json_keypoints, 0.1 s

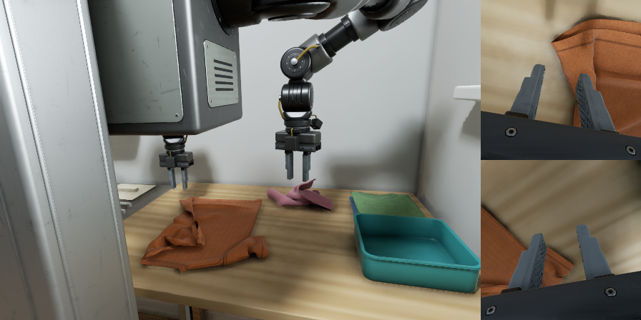R 430 -240 163, -1 -1 -100, -34 -94 1, 34. L 542 190 76, 0 0 -100, 1 -100 0, 35. Base. Camera -300 -298 388, 93 28 -24, 28 -96 -5
{"right": {"points": [430.6, -239.2, 282.7, 439.2, -214.5, 162.5, 420.8, -265.2, 162.8]}, "left": {"points": [541.8, 190.0, 196.0, 541.9, 162.1, 76.1, 541.4, 217.0, 75.8]}, "base": [0.0, 0.0, 0.000]}

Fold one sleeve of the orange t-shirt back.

{"right": {"points": [430.4, -239.4, 282.4, 439.0, -214.6, 162.2, 420.6, -265.4, 162.6]}, "left": {"points": [544.5, 188.2, 190.3, 546.7, 160.9, 70.3, 540.4, 215.6, 70.4]}}
